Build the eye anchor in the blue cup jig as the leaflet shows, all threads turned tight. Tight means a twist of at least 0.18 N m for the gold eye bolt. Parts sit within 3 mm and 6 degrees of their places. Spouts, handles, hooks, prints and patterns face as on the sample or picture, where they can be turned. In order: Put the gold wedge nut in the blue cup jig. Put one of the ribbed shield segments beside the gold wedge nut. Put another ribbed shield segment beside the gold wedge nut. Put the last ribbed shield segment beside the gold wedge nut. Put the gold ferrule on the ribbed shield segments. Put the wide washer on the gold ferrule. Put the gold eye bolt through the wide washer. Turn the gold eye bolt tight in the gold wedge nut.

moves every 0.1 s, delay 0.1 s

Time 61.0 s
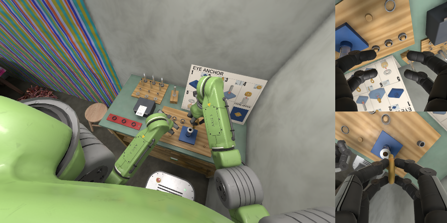C559 R536653326501600501596499528005t518491647i518512647m482511646r482489646e546606251 L500670333517584551432472568047t518532631i518469631m482469631r482531630e441629243

L511507483522532520500
L511508484523532523500
R500499499500500501500 L510510484524532526500
R500499499 L509511485526532529500
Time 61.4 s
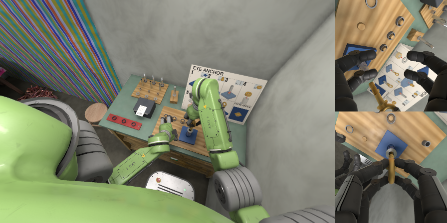C559 R533654325500600500596500528005t518491647i518512647m482511646r482489646e546607250 L505673326523569569487432573047t518532631i518469631m482469631r482531630e424630242

L509511486527531531500
L509511487527529534500
L508512489528527537500
L508512491529526539500
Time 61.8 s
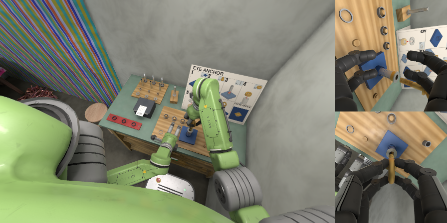C559 R533654325500600500596500528005t518491647i518512647m482511646r482489646e546607250 L509677321528552581547419536047t518532631i518469631m482469631r482531630e419631252

Re499514503 L509512492530524541500e501502513
L510512493530521543500
L512511494530518543500
L520510493528514538500
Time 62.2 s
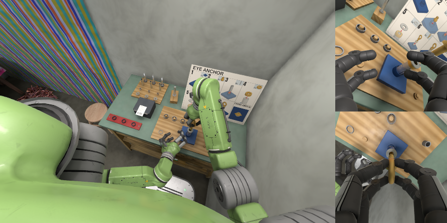C559 R533654325500600500596500528005t518491647i518512647m482511646r482489646e546610251 L512681318531535589586451489047t518532631i518469631m482468631r482531630e421632259

L527510492524509531500
L534509495515505518500
L537508503
L531505516
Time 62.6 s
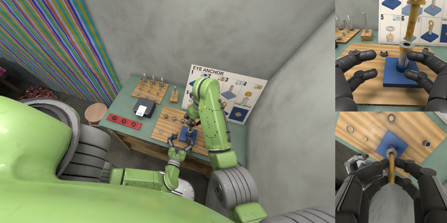C559 R533654325500600500596500528005t518491647i518512647m482511646r482489646e546610251 L524685316533517593594500466047t518532631i518469631m482468631r482531630e438639261

L522503526
L512501525
L506500518
L502500509
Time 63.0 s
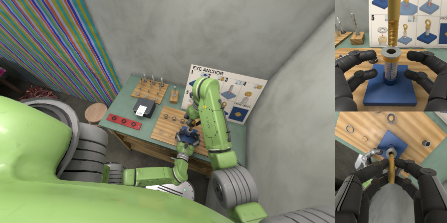C559 R533654325500600500596500528005t518491647i518512647m482511646r482489646e545610251 L533687325533517593594500467047t518532631i518469631m482468631r482531630e444641259

hold
hold
hold
R500501499501500500500 Lt500495500i500505500m500505500r500495500
R500504499502500500500 L500499499500499500500t500490500
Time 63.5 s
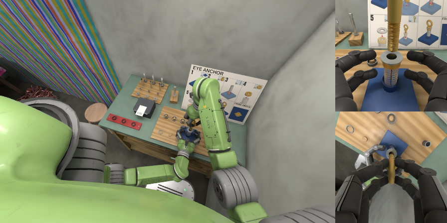C559 R533654325500600500596500528005t518491647i518512647m482511646r482489646e545610251 L533687327533518593594500466047t518532631i518469631m482469631r482531630e445641259

R500505499 Li500505500m500505500
R500506499501500500500 Lt500496499i500505500m500505500r500495500
R500509499 Lt500499499i500505500m500505500r500495500
R500514498 Lt500504500i500501500m500501500r500499500
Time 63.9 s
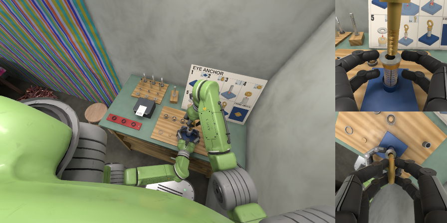C559 R533656325500600502596500529005t518491647i518512647m482511646r482489646e546613250 L533687327532518593594500467032t518523631i518475631m482475630r482525630e445641259

R500518498 Lt500502500i500501499m500500499
R500520499 Lt500499500i500502499m500501500r500499500
R500521499 Lt500498499i500503499
R500520499
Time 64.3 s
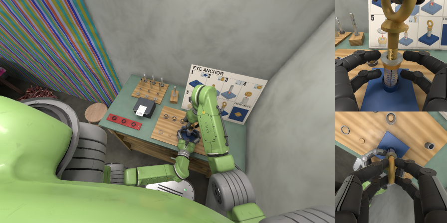C559 R533664325500600502596500529005t518491647i518512647m482511646r482489646e546617249 L533687327532518593594500467032t518525631i518476630m482476630r482524630e445641259

R500515499 Lm500502499r500498499
R500510499 Lt500498500
R499504499501504500500
R499501499501511500500 Li500503500m500501500r500499500
